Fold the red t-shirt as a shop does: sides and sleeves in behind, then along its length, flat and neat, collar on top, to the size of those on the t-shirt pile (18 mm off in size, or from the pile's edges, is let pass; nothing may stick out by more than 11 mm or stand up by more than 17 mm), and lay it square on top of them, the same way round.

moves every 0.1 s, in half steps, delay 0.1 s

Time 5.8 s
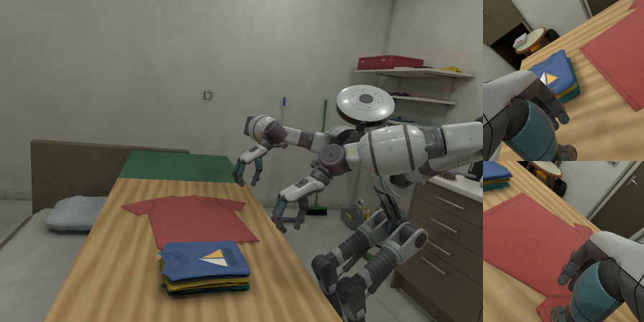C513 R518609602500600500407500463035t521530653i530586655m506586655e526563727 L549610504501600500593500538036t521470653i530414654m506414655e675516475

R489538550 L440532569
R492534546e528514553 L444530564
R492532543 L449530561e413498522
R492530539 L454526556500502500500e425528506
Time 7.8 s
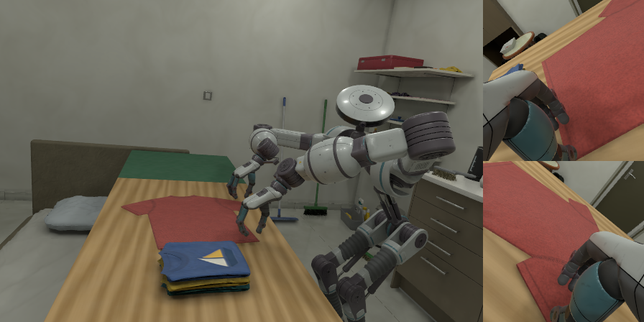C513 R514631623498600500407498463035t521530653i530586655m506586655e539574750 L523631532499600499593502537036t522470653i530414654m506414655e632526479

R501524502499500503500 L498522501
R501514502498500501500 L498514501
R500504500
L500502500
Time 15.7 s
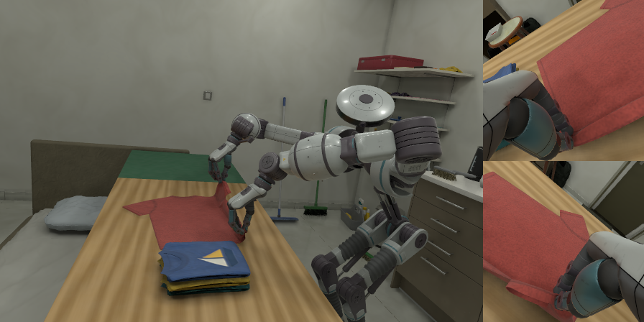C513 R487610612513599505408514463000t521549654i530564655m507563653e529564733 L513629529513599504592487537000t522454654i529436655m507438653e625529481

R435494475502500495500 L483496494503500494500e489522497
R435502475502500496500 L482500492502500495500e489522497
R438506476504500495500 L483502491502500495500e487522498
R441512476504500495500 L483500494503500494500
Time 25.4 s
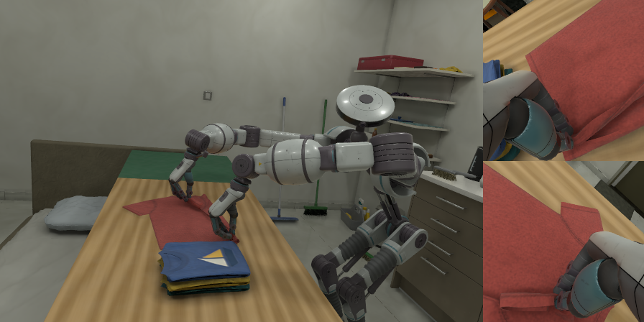C513 R453631599532594513413534465000t521549654i530565656m507563653e518572701 L503632524532594512587466535000t522454654i529436655m507438653e612541484

R489504497 L496500498
hold
hold
hold
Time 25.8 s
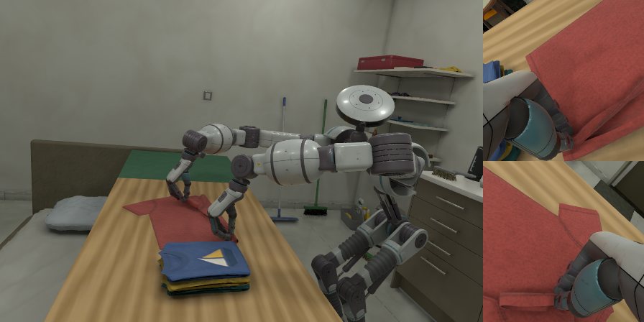C513 R451632598532594513413534465000t521549654i530565656m507563653e517573699 L502633524532594512587466535000t522454654i529436655m507438653e611541484

hold
R499500498
R499500498499500503500t504534485i498476489m500493496 L498500501499500503500t504467486i499522490m500506497
R497500499497500506500t502514493i499493496m499504499 L497500499498500505500t502485494i500505497m499495500
R497500499496500509500t501491499i499513500m499514500e503496517 L497500499496500509500t500507499i500486500m499485501
R496500498497500511500t500482499i499518500m500515500 L496500498495500512500t499516500i499481501m500485501
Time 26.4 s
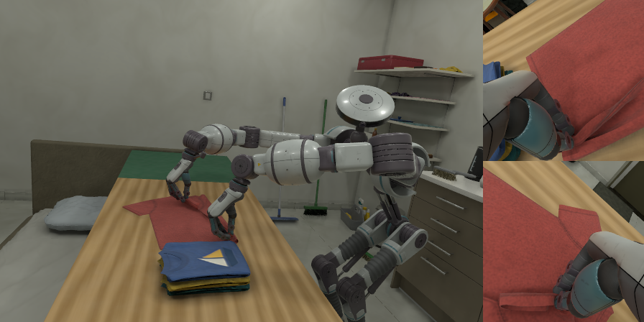C513 R451632598530595512412532465000t521550654i531565656m506564653e518573700 L501633524530595512588468535000t522453653i531436655m506437653e612541484

R496500498497500511500t502479501i500521500m500517502 L497500499495500512500t500520501i500478500m500483501
R496502498494500510500t500488500i500510499 L496498498497500511500t500511500i500490499m500490501
R496502500494500510500t500497500i500502499m500505501 L496500500497500511500t500503500i500498499
R496502500494500510500 L495500498496500509500t500499500m500499500
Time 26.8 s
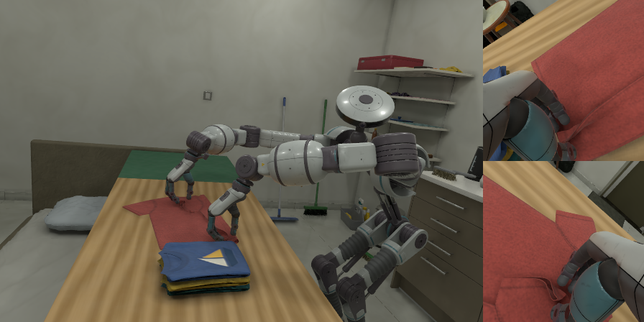C513 R450632597523597509410524464033t522531653i530586655m506583654e518572703 L500633523522597509590476536034t521469653i530414655m506416654e614541483

R497500499497500511500 L495500498496500509500
R496502498497500511500 L496502498495500512500
R496502498497500511500 L496502498495500512500
R495502498494500510500 L497500499497500511500
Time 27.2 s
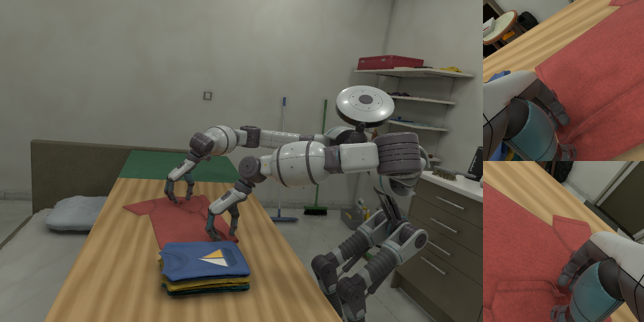C513 R449632597515599506409517463032t521531653i530584654m506584655e519573706 L499633523515599506592484537032t522468653i530415655m506415654e615540482

R497500499495500507500 L498500501498500508500
hold
hold
hold
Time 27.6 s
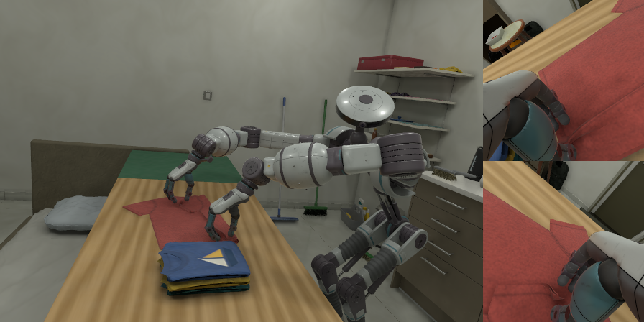C513 R448632596510599504408511463032t521531653i530584654m506584655e519574708 L498633523509599504592490537032t522468653i530415655m506415654e617540481

hold
R496506500497500511500 L500506496496500509500
R492512498495500519500e505506518 L498510492492500518500
R485514495493500520500e505508518 L494510490491500521500
R477506488492500518500e502508503 L482504489494500517500
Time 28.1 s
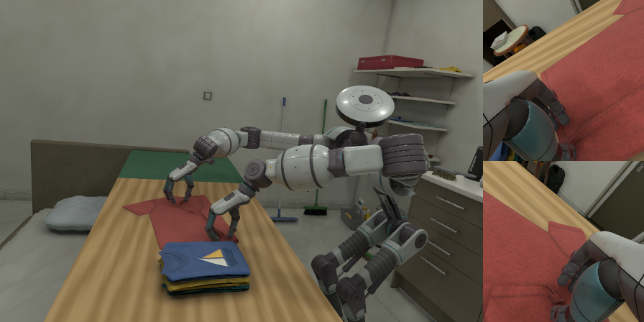C513 R447634596504600502407504463032t521531653i530584654m506584655e520575710 L498634522504600501593496537032t522468653i530415655m506415654e618541480

R470506487 L473504485497500511500
R464504486 L464500486
R463504487 L463502484
R462500485 L463500487e478512510
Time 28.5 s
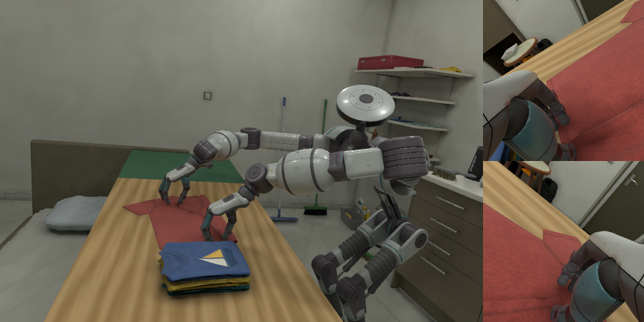C513 R441635593496600499407496463032t521531653i530584654m506584655e519576708 L493634519495600498593505537032t521468653i530415655m506415654e618542480

R464496486 L464498486
R464496486e495496471 L466496485
R465486488e496488472 L472482488
R467478487e495488471 L484470495
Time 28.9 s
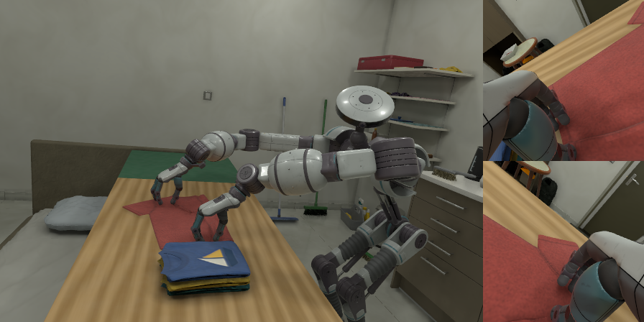C513 R433635590496600498407496463032t521531653i530584654m506584655e518577702 L485634516496600499593505537032t521468653i530415655m506415654e613544482

R464474486e494490465 L489460497499500498500
R455470482500500500500e493488456 L489448497
R445474481e491488443 L492442498501500497500
R441486476502500499500 L499440498
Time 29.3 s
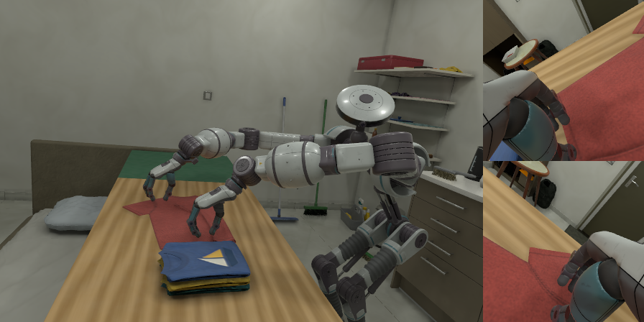C513 R425630587496600498407496463032t521531653i530584654m506584655e517574694 L482626515496600498593504537032t521468653i530415655m506415654e612540484

R439494473 L503434498501500497500
R437498474500500500500 L509436500501500497500
R438500476500500500500 L513440499502500496500
R441502476 L514446501
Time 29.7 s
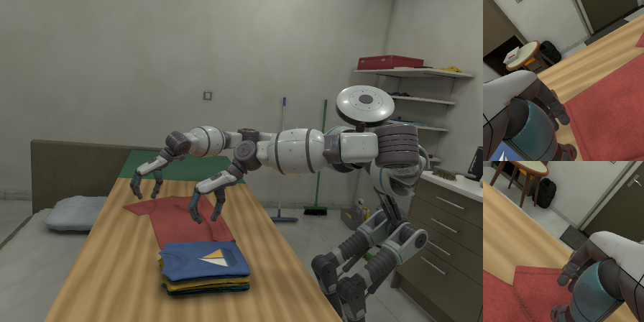C513 R413628582498600499407498462032t521531653i530584654m506584655e516574678 L483614515498600499593502537032t521468653i530415655m506415654e615534485

R451504479 L514456501501500497500
R461504483501502502500 L515466503
R476502491 L509478504
hold
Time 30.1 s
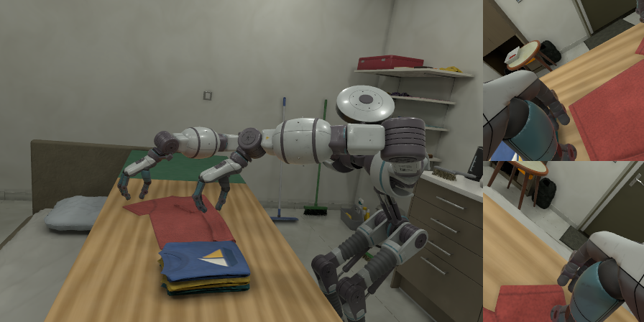C513 R403628578499600499407499463032t521531653i530584654m506584655e517575660 L486604515499600500593501537032t521468653i530415655m506415654e618530484

R498500501501500502500 L500500500
hold
hold
hold
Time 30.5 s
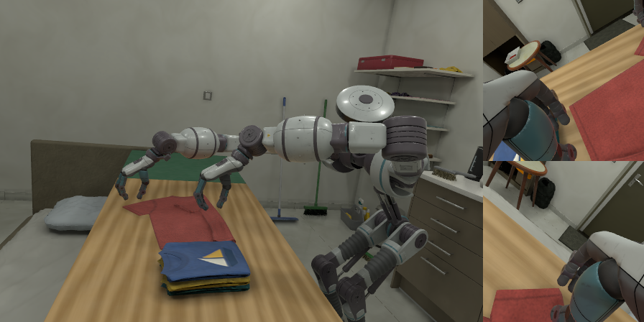C513 R401628578498600499407498463032t521531653i530584654m506584655e518575657 L486603515500600500593501537032t521468653i530415655m506415654e618529484

L501498497
L503496494
L506492487499498498500
L509490479497498499500
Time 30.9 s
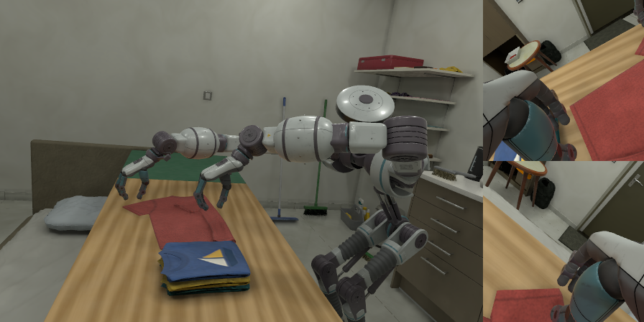C513 R401628577498600499407498463032t521531653i530584654m506584655e518575658 L487603515500600500593501537032t521468653i530415655m506415654e619529484

L512484472496498500500
L517482465496496500500
L520478459494496501500
L522476450494494501500
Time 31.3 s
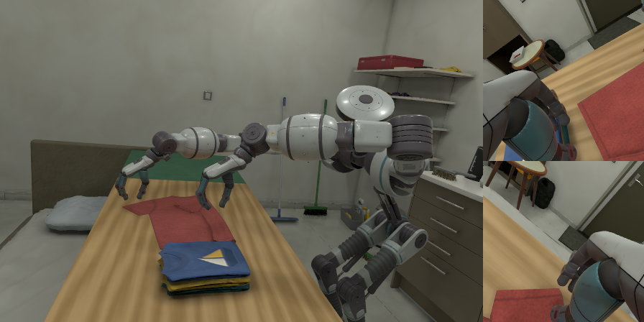C513 R401628577498600499407498463032t521531653i530584654m506584655e518575658 L489600509500600497592501539032t521468653i530415655m506415654e622528483

L527472446493494499500e536480491
L533468440493494499500e541476491
L537464435491494500500e545476490
L543462430491492500500e550480487
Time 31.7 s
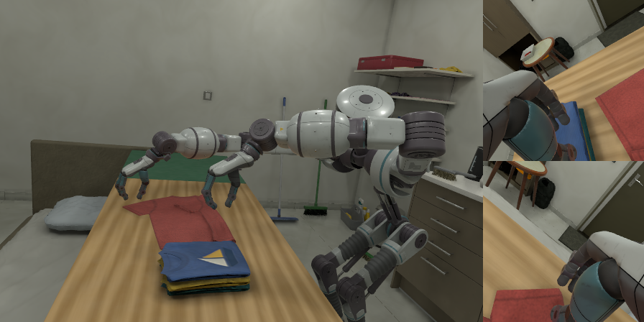C513 R401628577498600499407498463032t521531653i530584654m506584655e518575658 L495594498500600492591504542032t521468653i530415655m506415654e629524481

L548462427491492500500e553480488
R500500500 L552458425491492500500e558480488
L557462422493490499500e560482489
L563460421493490499500e565484489
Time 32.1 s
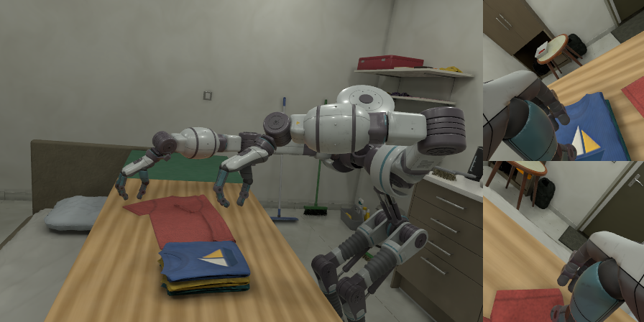C513 R402628577498600499407498463032t521531653i530584654m506584655e518575658 L504586483499599486588507547032t521468653i530415655m506415654e641520478

L567460420493490499500e568486489
L572462420493488499500e570488490
L577464422495488498500e572494489
L581468424495490498500e575496490
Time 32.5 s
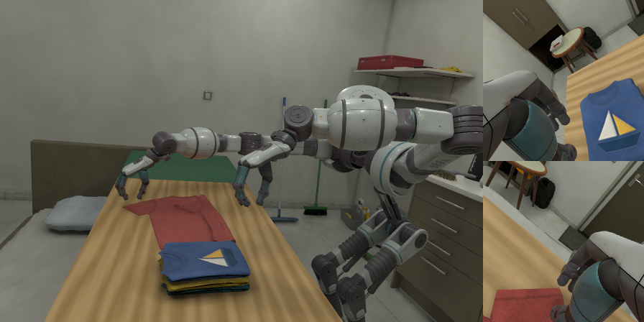C513 R402628577498600499407498463032t521531653i530584654m506584655e518575658 L518578466500598482584510553032t521468653i530415655m506415654e655518476

L582472426495490498500e576500492
L584476429496488498500e576506492
L588480432496488498500e576512492
L588486436499490498500e578516492
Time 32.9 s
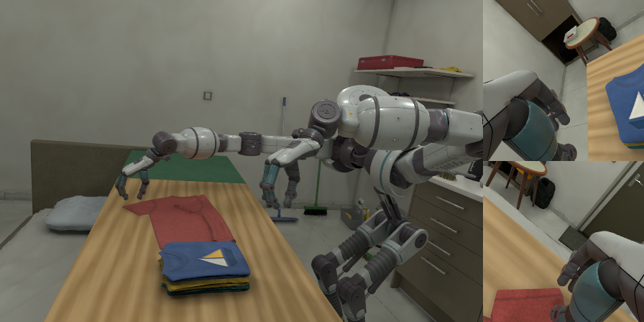C513 R402628577498600499407498463032t521531653i530584654m506584655e518575658 L535572451502598479580511559032t521468653i530415655m506415654e671518473

L586492442499492498500e577522493
L585498447502492499500e572528493
L582504454502492499500e569534493
L578510460503492498500e565538493
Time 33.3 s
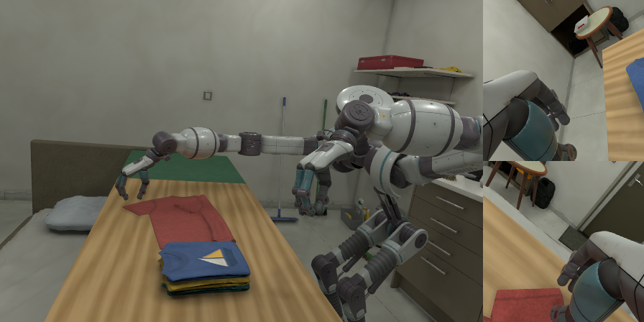C513 R402628577498600499407498463032t521531653i530584654m506584655e518575658 L554570439504598479576511564032t521468653i530415655m506415654e688523472

L574516467503494498500e559540494
L568520473505496497500e557544495
L562526479506498499500e550550495
L556530485506498499500e545552495
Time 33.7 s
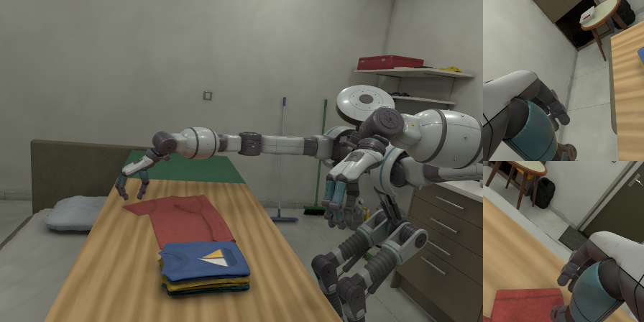C513 R402628577498600499407498463032t521531653i530584654m506584655e518575658 L569573432505598482573509567032t521468653i530415655m506415654e701532470

L548534491506498499500e541554495
L540534498508500498500e534556495
L531536506509504500500e527560494
L523538508509504500500e522562494
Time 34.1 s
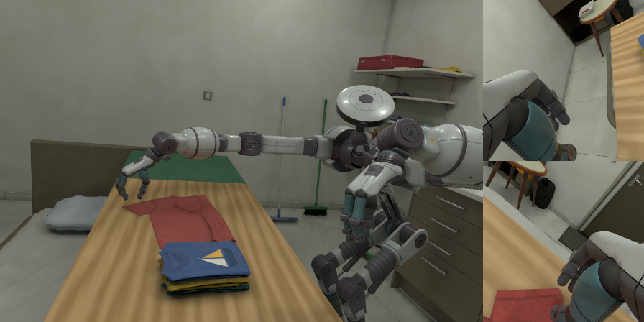C513 R402628577498600499407498463032t521531653i530584654m506584655e518575658 L579580430505599487573506568032t521468653i530415655m506415654e710545469

L517538513507506501500e516558496
L510538517506506499500
L502534524506508499500
L497534527507508501500e494556494
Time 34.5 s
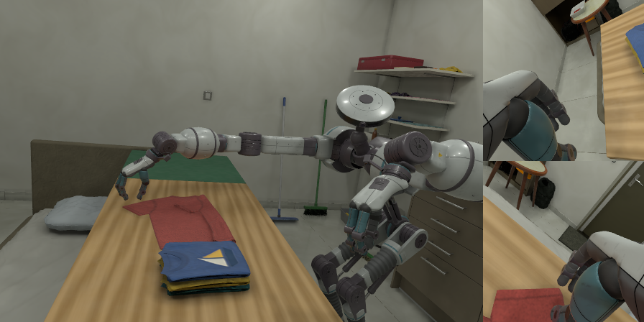C513 R402628577498600500407498463032t521531653i530584654m506584655e518575658 L583588433504600492576503565032t521468653i530415655m506415654e713558468

Re500502500 L491530528507510501500e494558494
Re502502499 L487528530505510502500e490552494
Re501492497 L483528535505512502500e485552495
L479526540505512502500e478554494
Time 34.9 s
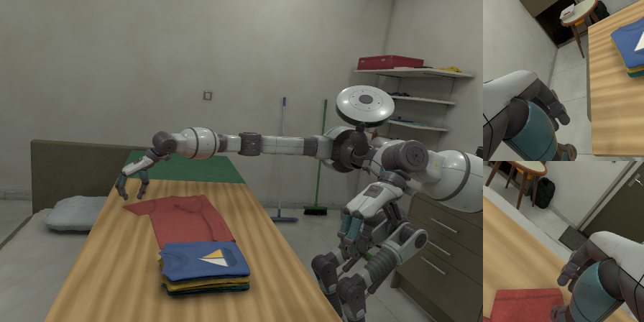C513 R401628577498600499407498463032t521531653i530584654m506584655e518575658 L582594439503600496580500561032t521468653i530415655m506415654e712569467

L478522538504512500500e474546494
L475516537504512500500e476542495
L475512537503512501500e475538496
L477512536503512501500e477536497
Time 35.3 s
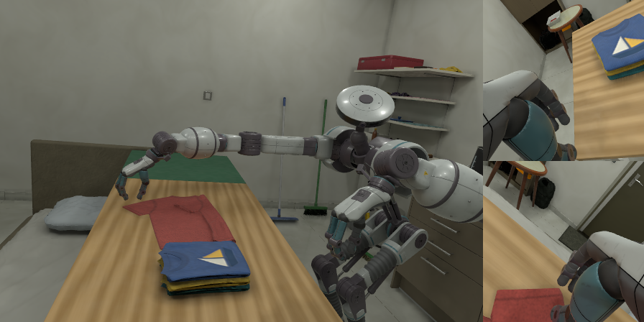C513 R401628577498600500407498463032t521531653i530584654m506584655e518574658 L577598446502600499585499553032t521468653i530415655m506415654e708579466

L476510534503512501500e477532497
L475506533501510502500
L475504533501510502500
L478502531501510502500e476520498
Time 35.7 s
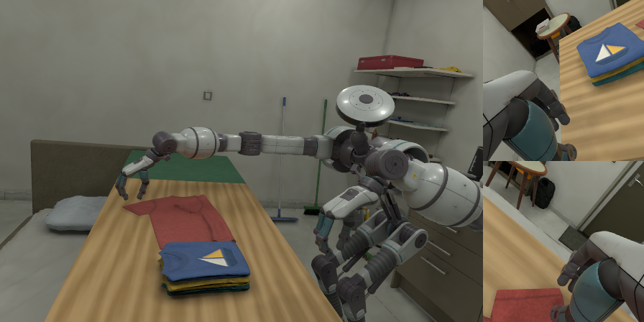C513 R402628577498600500407498463032t521531653i530584654m506584655e518574658 L572600454501600500589499546032t521468653i530415655m506415654e702585465

L481502527501508502500e478516498
L483500523501508502500e486512499
L485500522500506500500e483512498
L488500519500506500500
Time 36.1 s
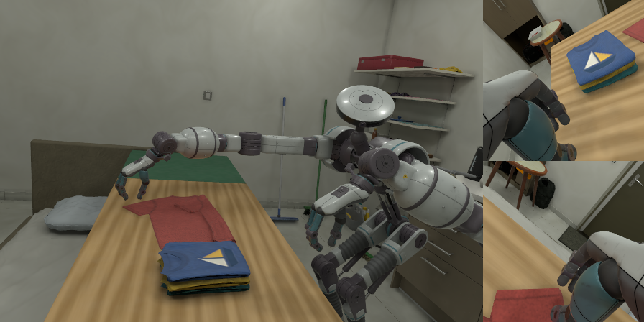C513 R401628577498600499407498463032t521531653i530584654m506584655e518574658 L568601459500600500591500541032t521468653i530415655m506415654e698589465

L490500515
L493500511500504500500
L495500507
hold
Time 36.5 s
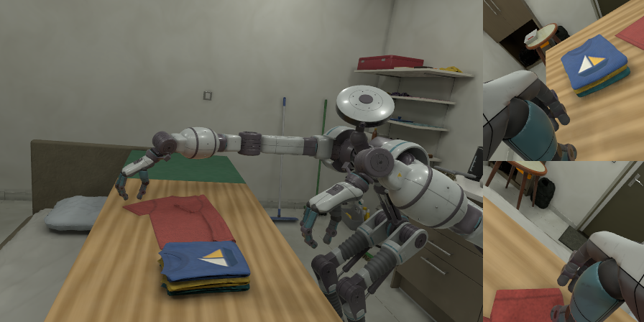C513 R401628577498600499407498463032t521531653i530584654m506584655e518574658 L565601463500600500593500538032t521468653i530415655m506415654e695591464

hold
hold
L484500504
L466500510
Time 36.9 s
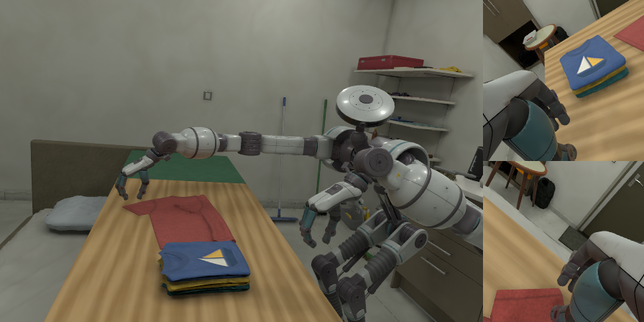C513 R402628577498600499407498463032t521531653i530584654m506584655e518574658 L565601463500600500593500537032t521468653i530415655m506415654e694592464

L451500514
L446502514
L441500517
L438500521
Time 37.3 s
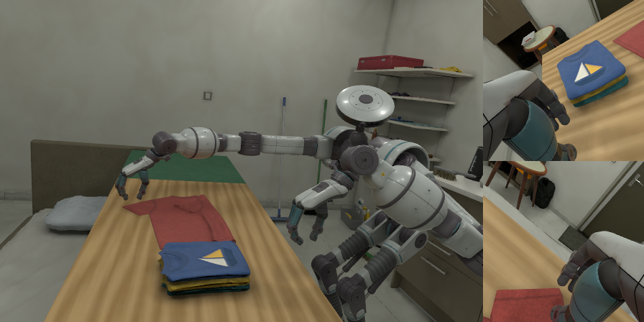C513 R401628577498600500407498463032t521531653i530584654m506584655e518574658 L555601466501600500593499537032t521468653i530415655m506415654e682599465

L433502524
L427502525
L421504527
L417504529
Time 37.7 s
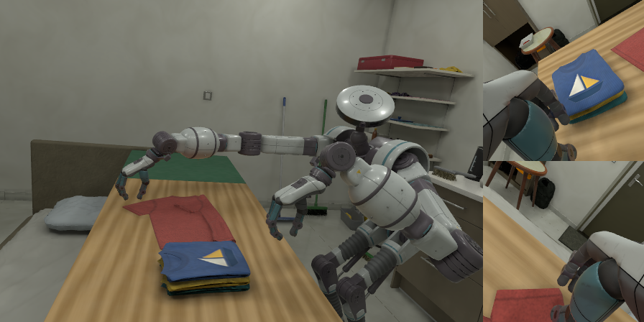C513 R402628577498600500407498463032t521531653i530584654m506584655e518574658 L541601471501600501593499537032t521468653i530415655m506415654e665604466

L417506531
L415504532
L411506534e417504524
L408508536
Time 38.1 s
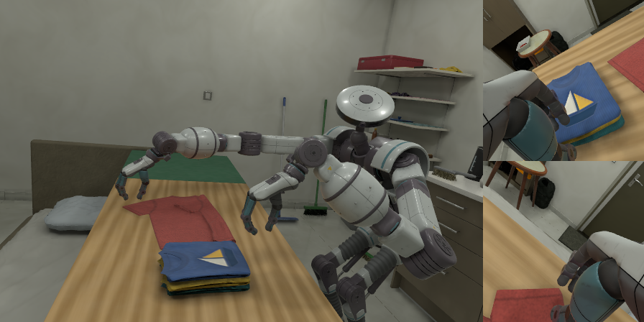C513 R402628577498600500407498463032t521531653i530584654m506584655e518574658 L523602477501600501593499537032t521468653i530415655m506415654e646607471

L409508538499500503500
L410508540
L410508540
L407512543
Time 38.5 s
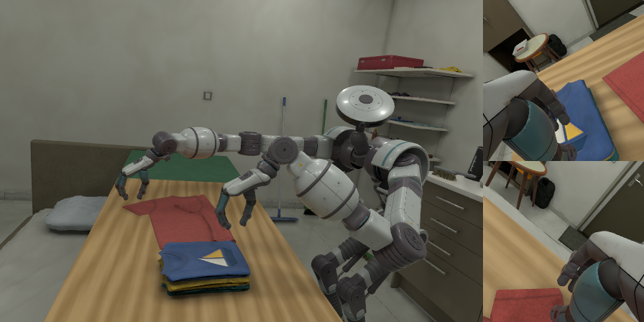C513 R401628577498600500407498463032t521531653i530584654m506584655e518574658 L505604484501600501593499537032t521468653i530415655m506415654e628607477

L408512548
L411516553498500504500
L413518554
L417522552e438494544
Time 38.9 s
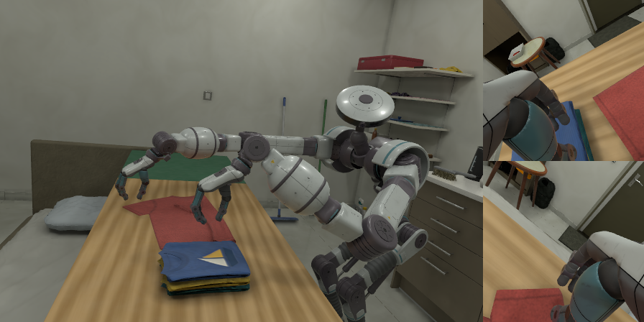C513 R401628577498600500407498463032t521531653i530584654m506584655e518574658 L486607494500600500593500537032t521468653i530415655m506415654e611607486

L421522547
L428524539499500503500
L435528528
L442530515
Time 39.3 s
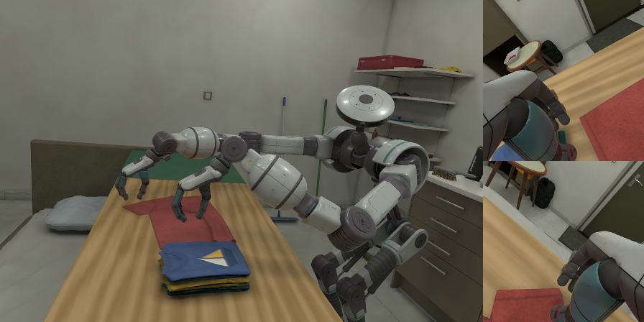C513 R402628577498600499407498463032t521531653i530584654m506584655e518574658 L470611503500600500593500537032t521468653i530415655m506415654e598605496

L448534506499500503500
L454540501
L461546499
L465548499
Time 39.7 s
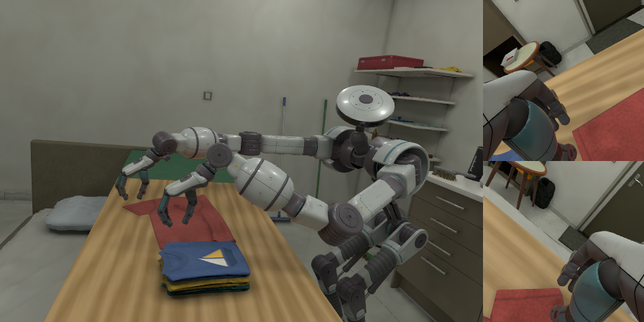C513 R402628577498600499407498463032t521531653i530584654m506584655e518574658 L459618505499600499593501537032t521468653i530415655m506415654e591605503

L473546497
L478540498
L487526498
hold
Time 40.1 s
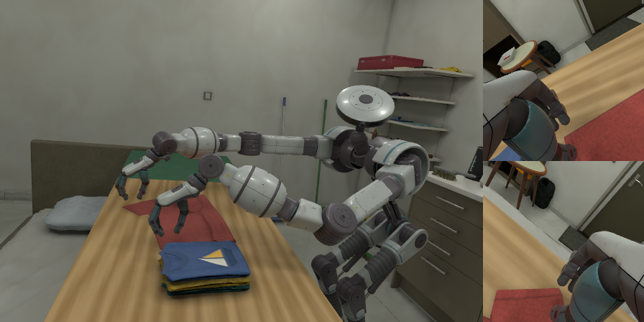C513 R401628577498600500407498463032t521531653i530584654m506584655e518574658 L454627505499600499593501537032t521468653i530415655m506415654e588607507

hold
hold
R500506500 L501508502
R502514499 L503516501
